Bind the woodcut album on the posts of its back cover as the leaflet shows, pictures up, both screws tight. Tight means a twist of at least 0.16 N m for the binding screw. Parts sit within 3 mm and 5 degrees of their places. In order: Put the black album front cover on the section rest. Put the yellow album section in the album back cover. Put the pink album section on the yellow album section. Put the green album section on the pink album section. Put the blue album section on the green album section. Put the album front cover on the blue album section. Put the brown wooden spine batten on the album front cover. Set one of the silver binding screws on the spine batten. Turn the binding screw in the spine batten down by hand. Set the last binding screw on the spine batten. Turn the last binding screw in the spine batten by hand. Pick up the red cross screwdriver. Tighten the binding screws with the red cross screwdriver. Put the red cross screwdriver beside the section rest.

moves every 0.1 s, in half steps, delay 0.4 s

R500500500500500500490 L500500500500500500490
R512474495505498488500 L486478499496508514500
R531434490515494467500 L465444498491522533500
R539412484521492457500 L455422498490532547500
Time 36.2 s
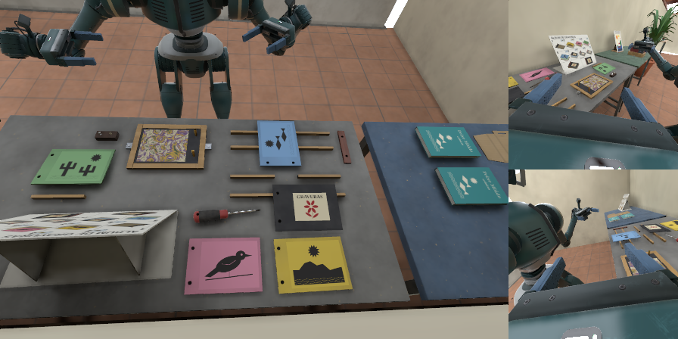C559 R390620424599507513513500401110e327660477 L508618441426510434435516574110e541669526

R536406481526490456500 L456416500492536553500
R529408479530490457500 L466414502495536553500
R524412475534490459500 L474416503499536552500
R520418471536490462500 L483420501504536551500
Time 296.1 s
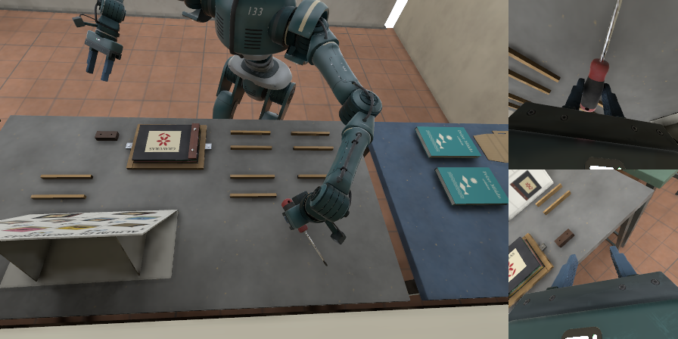C559 R374649427464571439414500551060e386608535 L538665312488597523412501452032e578614367

L500536500
L500548500
L500548500
L500540500498500501500
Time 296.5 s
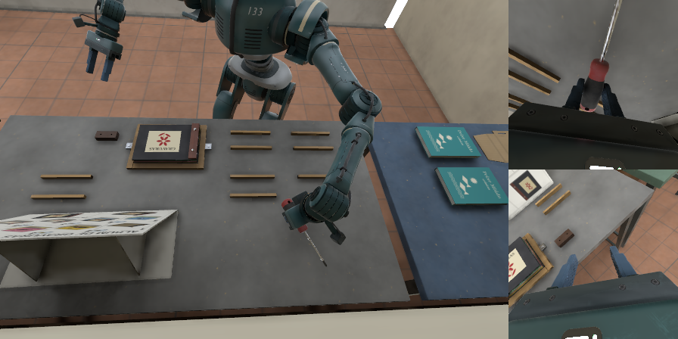C559 R374649427464571439414500551060e386608535 L538666312489597523412501452032e578614367

L498530501
L500522500
L500512500
L500506500
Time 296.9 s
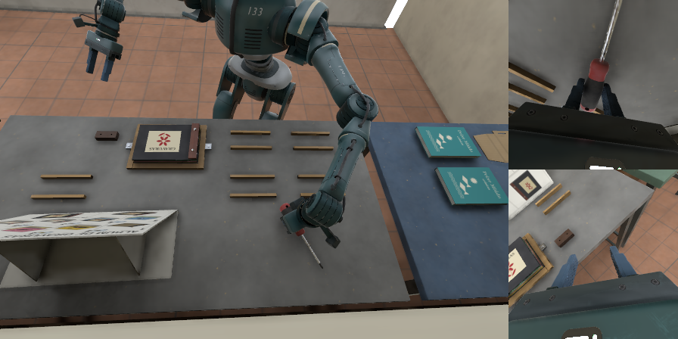C559 R374649427464571439414500551060e386608535 L538675312489597523412501452032e577618367

L500502500
hold
hold
L500500500500500500523
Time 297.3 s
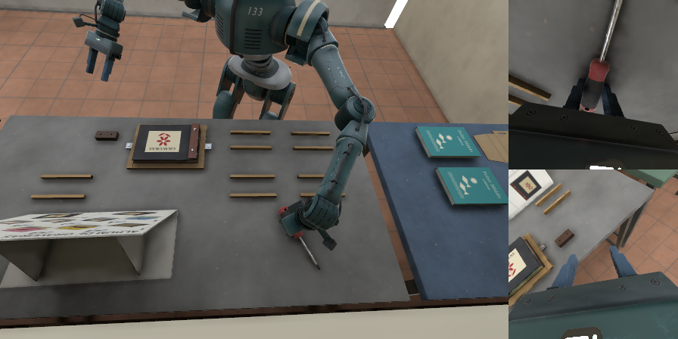C559 R374649427464571439414500551060e386608535 L538680312488597523412500452032e577620368

Le501494502
hold
hold
hold
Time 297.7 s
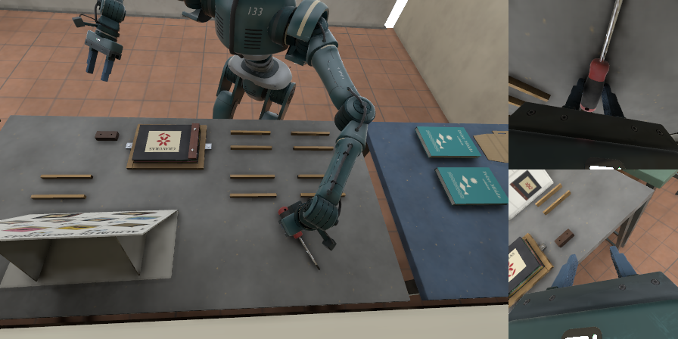C559 R374649427464571439414500551060e386608535 L538681312488597523412500452032e577620368

hold
L500500500499500498500
L502498499493500495500
L502498499486500493500
